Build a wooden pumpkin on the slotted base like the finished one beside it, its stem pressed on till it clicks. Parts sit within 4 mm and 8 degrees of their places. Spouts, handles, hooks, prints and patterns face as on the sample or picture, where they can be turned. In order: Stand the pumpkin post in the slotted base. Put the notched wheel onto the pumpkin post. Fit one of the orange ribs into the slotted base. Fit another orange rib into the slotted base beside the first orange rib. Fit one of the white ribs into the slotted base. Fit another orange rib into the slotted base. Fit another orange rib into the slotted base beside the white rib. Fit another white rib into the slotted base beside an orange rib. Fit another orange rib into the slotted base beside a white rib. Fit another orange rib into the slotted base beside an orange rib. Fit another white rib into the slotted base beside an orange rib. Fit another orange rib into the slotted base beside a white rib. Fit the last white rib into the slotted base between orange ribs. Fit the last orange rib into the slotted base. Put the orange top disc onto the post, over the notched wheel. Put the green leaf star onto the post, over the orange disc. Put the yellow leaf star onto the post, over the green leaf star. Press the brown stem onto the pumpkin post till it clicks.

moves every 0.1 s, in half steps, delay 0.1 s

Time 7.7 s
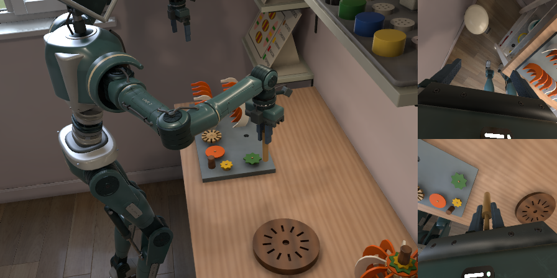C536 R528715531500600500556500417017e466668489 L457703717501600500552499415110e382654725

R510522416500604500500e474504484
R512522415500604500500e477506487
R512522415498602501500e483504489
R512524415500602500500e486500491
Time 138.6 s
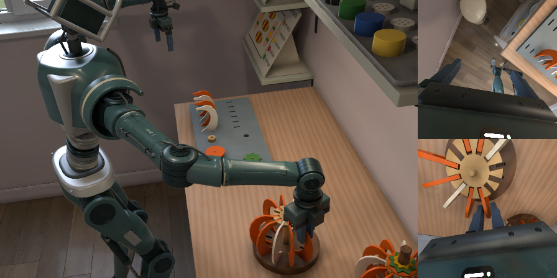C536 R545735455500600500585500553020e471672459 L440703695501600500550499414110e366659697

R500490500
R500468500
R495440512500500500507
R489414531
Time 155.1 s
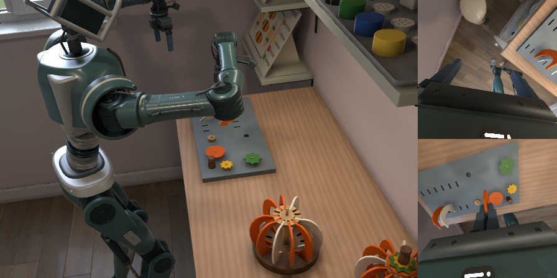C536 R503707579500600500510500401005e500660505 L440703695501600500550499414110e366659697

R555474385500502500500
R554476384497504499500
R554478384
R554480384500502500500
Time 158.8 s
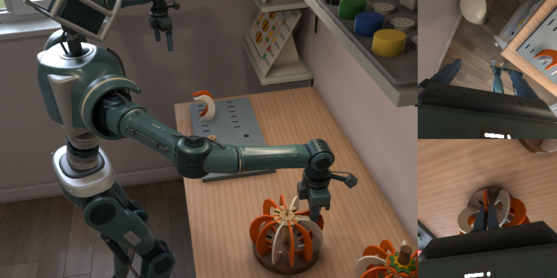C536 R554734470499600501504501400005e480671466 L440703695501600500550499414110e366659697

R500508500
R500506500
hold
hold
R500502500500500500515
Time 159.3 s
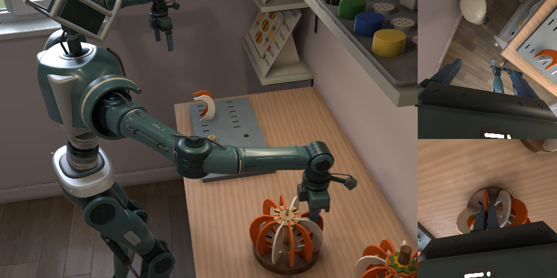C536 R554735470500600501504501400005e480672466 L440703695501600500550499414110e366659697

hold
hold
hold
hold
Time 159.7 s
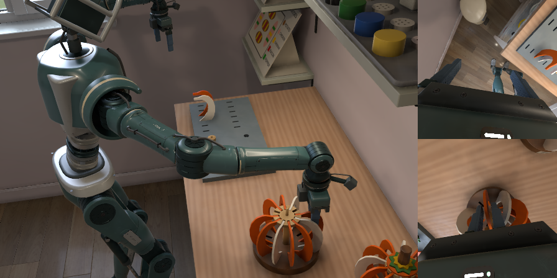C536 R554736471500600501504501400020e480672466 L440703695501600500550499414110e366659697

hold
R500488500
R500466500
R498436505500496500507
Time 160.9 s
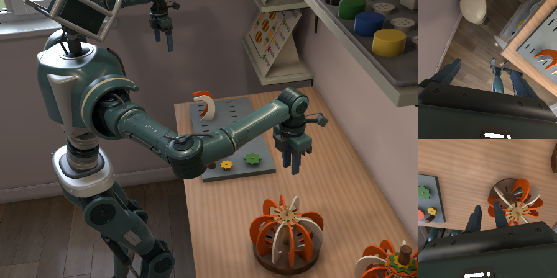C536 R540712500500600500552500415027e476668463 L440703695500600500550499414110e366659697

R451502618501432502500e521492523
R449504615501430502500e525490525
R451506614500430500500
R450508612500428500500
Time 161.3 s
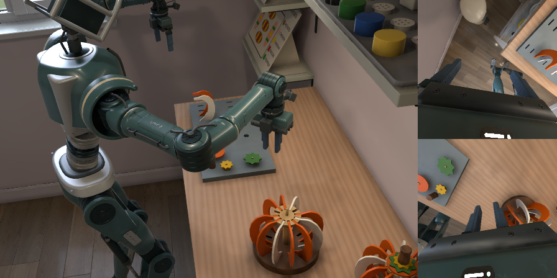C536 R530713524500600500587500451027e481667467 L440703695500600500550500414110e366659697

R452508611501428502500
R452508611501428502500
R453508613502426499500
R452510611502426499500e541494569
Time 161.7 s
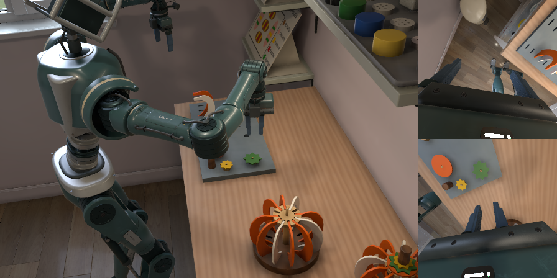C536 R518715550500600500600500509027e491667481 L440703695501600500550500414110e366659697

R451510609500428500500e540492581
R452512611500428500500e537494589
R452512611500428500500
R452510611500430500500
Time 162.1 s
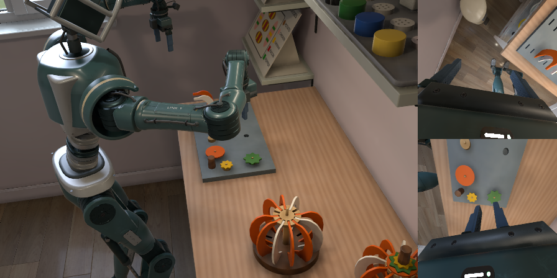C536 R508717574500600500581500559027e499665500 L440703695500600500550500414110e366659697

R450514612500430500500
R450514612501432502500
R451514614501434502500
R451514614502438499500
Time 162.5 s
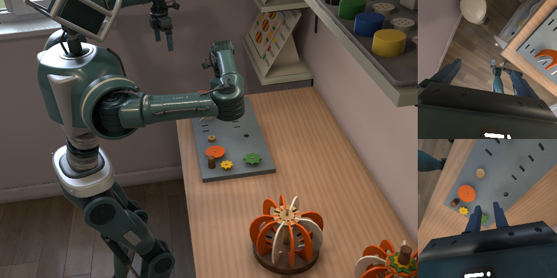C536 R497720597499600499542501591027e502667523 L440703695500600500550500414110e366659697

R449514615502440499500
R449516615502444499500
R451516614500448500500
R456514597500458500500
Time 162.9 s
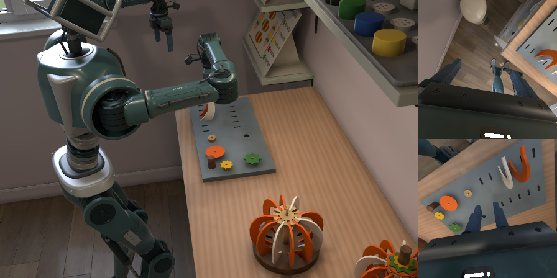C536 R488723618499600499507501600027e499668542 L440703695500600500550500414110e366659697

R467510571502472499500
R482508543502484499500
hold
hold
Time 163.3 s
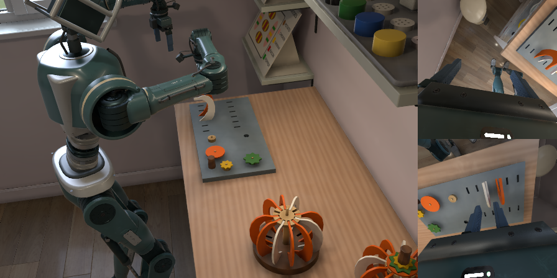C536 R481725632500600499487501599027e492670559 L440703695501600500550500414110e366659697

hold
hold
hold
R500520500
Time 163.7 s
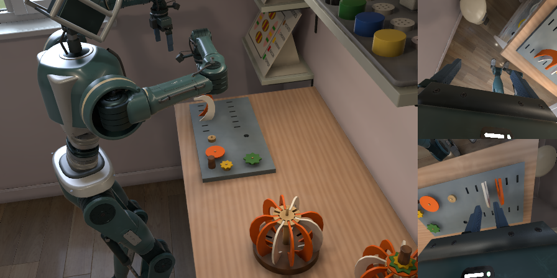C536 R481725632500600500488500599027e492670558 L440703695501600500550499414110e366659697

R500540500500500500495
R500552500
R500550500
R500538500
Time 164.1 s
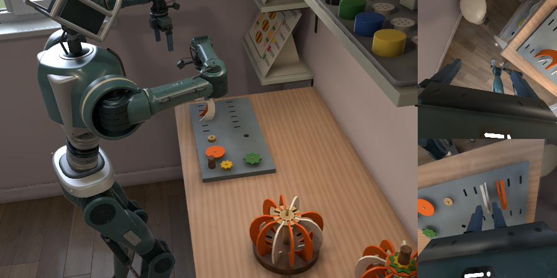C536 R481734632499600499488501599022e492674558 L440703695501600500550499414110e366659697

R500522500500500500478
hold
hold
hold
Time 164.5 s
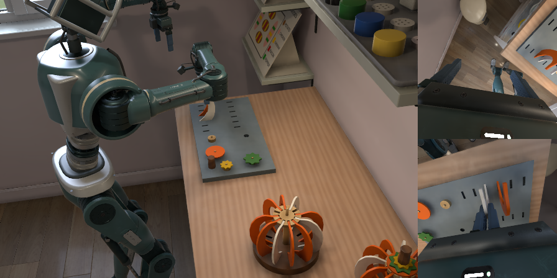C536 R481737632499600499488501599005e492676558 L440703695501600500550499414110e366659697

R500496500
R500480500
R501458497500502500500
R503428485500510500500
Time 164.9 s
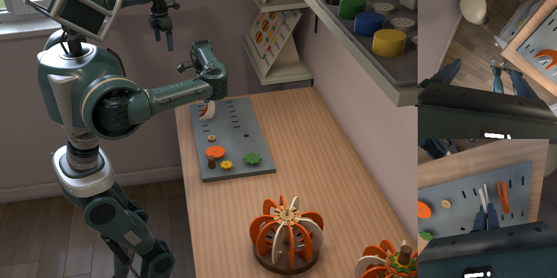C536 R481734632499600499488500599005e492675558 L440703695501600500550499414110e366659697

R507410465500522500500
R513418434500538500500e528452433
R520440408500552500500e533464413
R521456394501562502500e531474396
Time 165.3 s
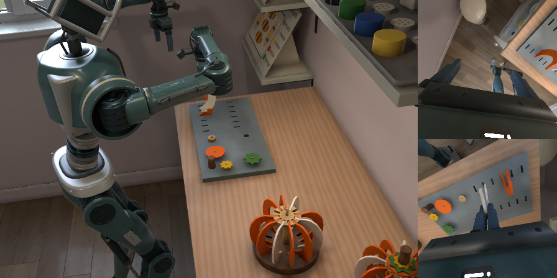C536 R483718622500600500508500600005e496666551 L440703695501600500550499414110e366659697

R522464391499568503500
R522470391498572501500
R522472391498574501500
R522476391498576501500
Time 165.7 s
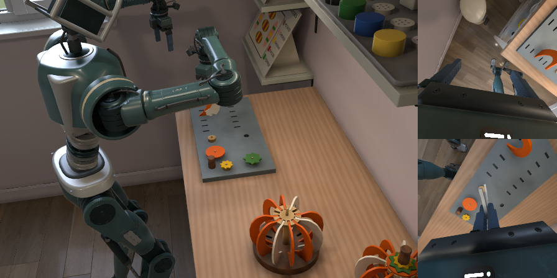C536 R488710599500600500555500584005e501662529 L440703695501600500550499414110e366659697

R523478393499578503500
R523480393498580501500
R521480394500582500500
R522482396500582500500
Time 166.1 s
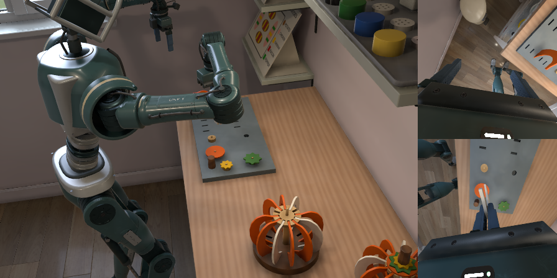C536 R494705574500600500594500533005e499660500 L440703695501600500550499414110e366659697

R522484396498582501500e462496402
R522486396499582503500
R520488397500582500500
R520490397498582501500
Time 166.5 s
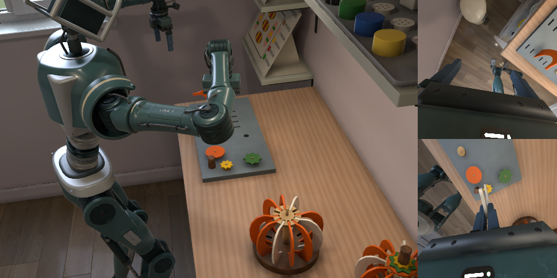C536 R498702552500600501597500474005e489661479 L440703695501600500550499414110e366659697

R522492396498582501500
R523494393500582500500
R523496393500580500500
R523498393498578501500
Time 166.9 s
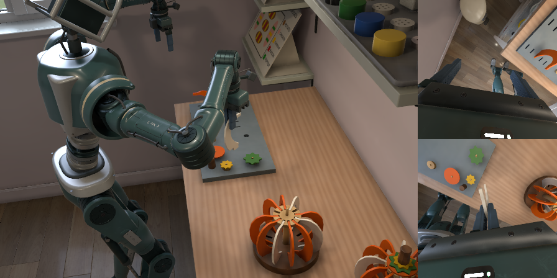C536 R502701533500600501570500429005e480664466 L440703695501600500550499414110e366659697

R523502393498578501500
R522506391500576500500
R521510390500574500500
R523518389498572501500
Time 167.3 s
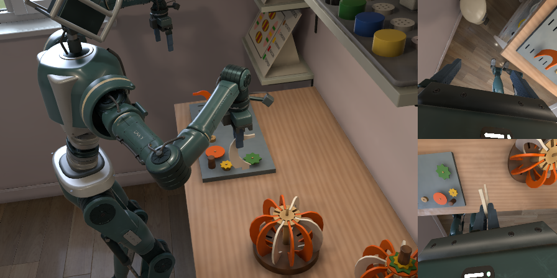C536 R508701507500600501514501401005e462670452 L440703695501600500550499414110e366659697

R522530391498568501500e444520475
R520546397500564500500e446518479
R520564408500558500500e450516481
R514588436500546500500e465510489
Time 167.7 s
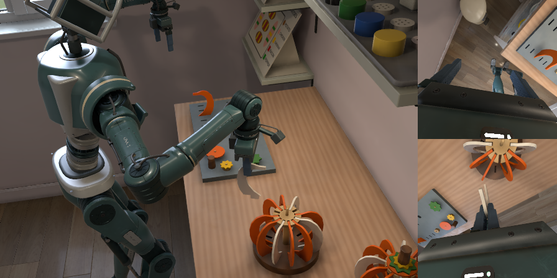C536 R512711486499600501467501406005e451673447 L440702695501600500550499414110e366659697

R507604467497532499500
R502588490497516499500
R499560498
R501528502
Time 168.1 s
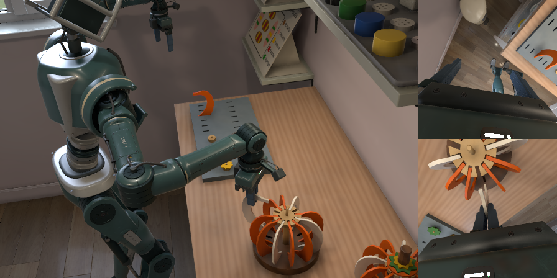C536 R513728481499600500453500412005e448674446 L440703695501600500550499414110e366659697

hold
R500500500
hold
R502500499
R515500494
R527500486
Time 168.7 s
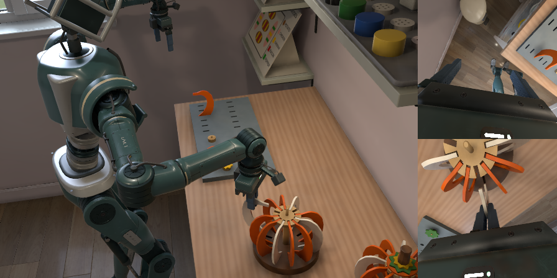C536 R513730481499600500453500412005e448673446 L440703695501600500550499414110e366659697

R530504484
R525506487
R514508493
R507508496
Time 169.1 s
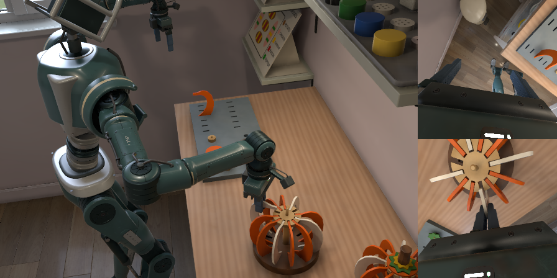C536 R519731479499600501453500412005e451673448 L440703695501600500550499414110e366659697

R502510499
R500514500
R500514500
R500512500
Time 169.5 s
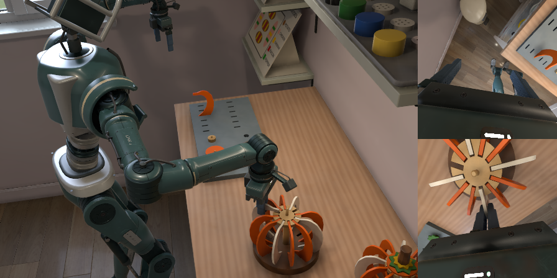C536 R520733478499600500453500412005e452672448 L440703695501600500550499414110e366659697

R500510500
R500508500
R500504500
R500502500
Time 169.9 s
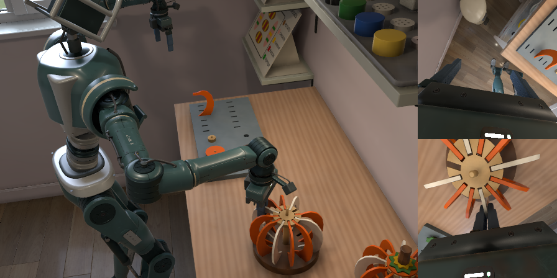C536 R520735478499600501453500412005e452672448 L440703695501600500550499414110e366659697

hold
hold
R500502500500500500515
hold
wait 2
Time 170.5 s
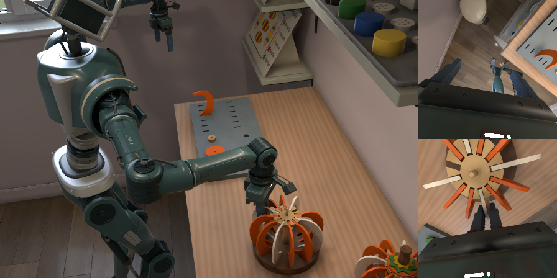C536 R520735478499600500453500412017e452672448 L440703695501600500550499414110e366659697

R500488500
R500468500
R498440505500500500507
R496412518500498500500e504508503
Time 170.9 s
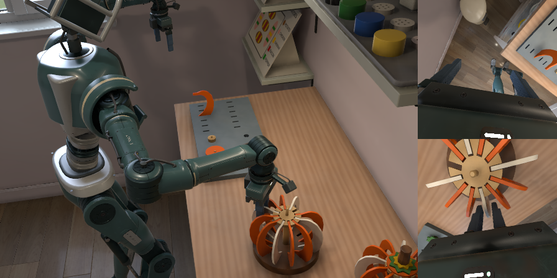C536 R520731478500600500453500412020e452672448 L440703695501600500550499414110e366659697

R488414547500496500500
R480444587500492500500
R474474615501490502500
R473490625501490502500
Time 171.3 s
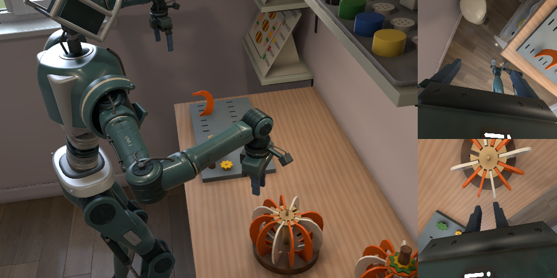C536 R517717488500600500456500410027e454673449 L440703695501600500550500414110e366659697

R473496625500488500500
R470498624500488500500
R470500624501486502500
R471502626503486501500
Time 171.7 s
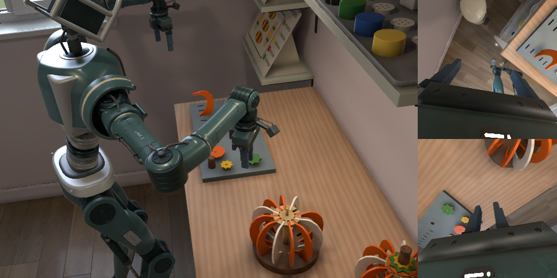C536 R510715517500600500465500406027e470669458 L440703695501600500550500414110e366659697

R471504626503486501500e575482565
R470506624500486500500e577476577
R472506623500484500500
R472506623500484500500
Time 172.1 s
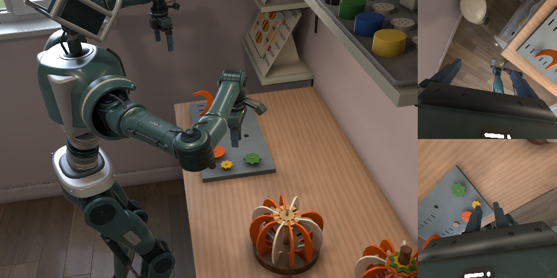C536 R505716540500600500473500404027e482665469 L440703695500600500550500414110e366659697

R472508623503484501500
R470508624502484499500
R470508624502484499500
R470508624500484500500
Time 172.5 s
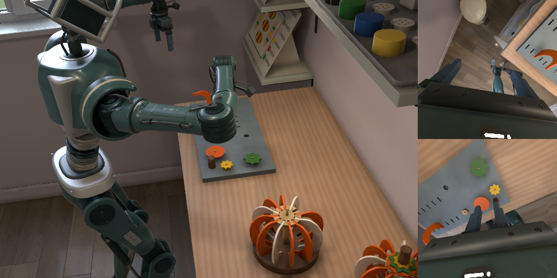C536 R499718566500600500485500401027e496662491 L440703695501600500550500414110e366659697

R472510623500486500500
R472510623502486499500e515496623
R472510623502486499500e504496620
R471510621502486499500
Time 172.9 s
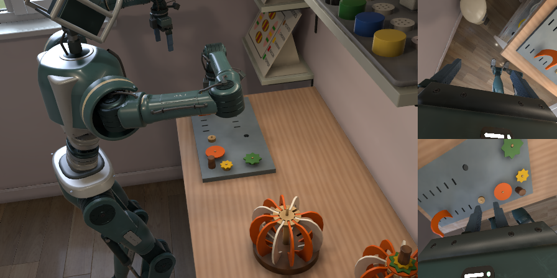C536 R492720595500600500497499400027e502661525 L440702695501600500550500414110e366659697

R469512622500486500500
R472512623500488500500
R472512623502488499500
R473512620502490499500
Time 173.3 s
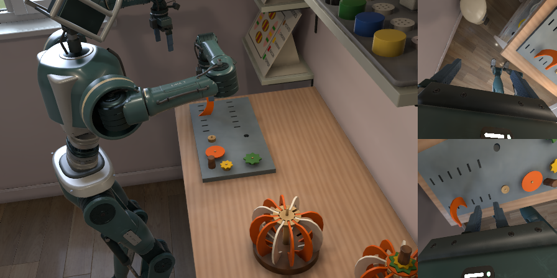C536 R486722618499600499505499400027e498663545 L440703695500600500550500414110e366659697

R477510602502492499500
R485506575502494499500
R494504544
hold
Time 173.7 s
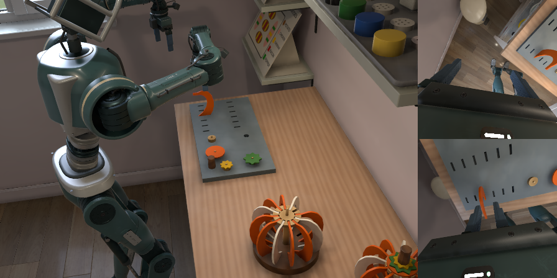C536 R480724639500600499512499401027e488665565 L440703695501600500550500414110e366659697

R502500504
hold
hold
R502520499
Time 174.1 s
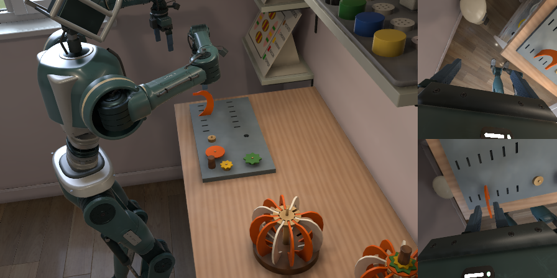C536 R480725641500600500512500401027e486666567 L440703695501600500550499414110e366659697

R502540499500498500495
R502554499
R500552500
R500538500
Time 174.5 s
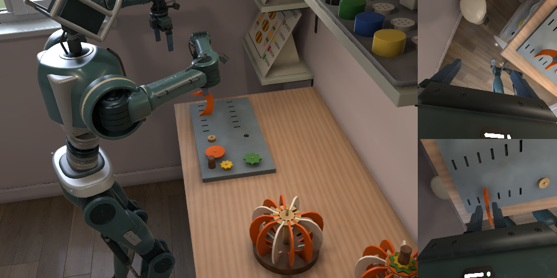C536 R480733641500600499513499401022e486669567 L440703695501600500550499414110e366659697

R500520500500500500478
R502508499
hold
hold
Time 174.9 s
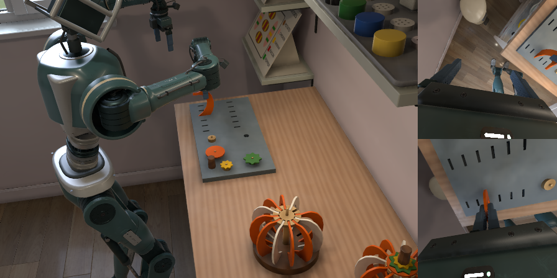C536 R480737641500600500513500401005e486672568 L440703695501600500550499414110e366659697

R500498500
R500480500
R501456497
R506422486
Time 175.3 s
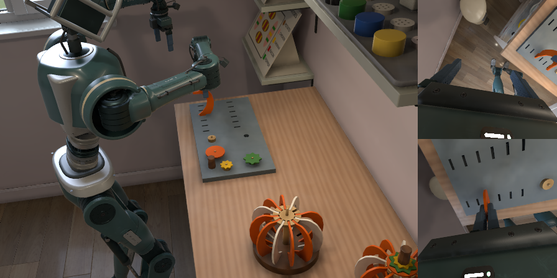C536 R481733641500600499513499401005e486670567 L440703695501600500550499414110e366659697

R515402468500496500500
R528402440500494500500
R536416418501494502500
R542432404501494502500
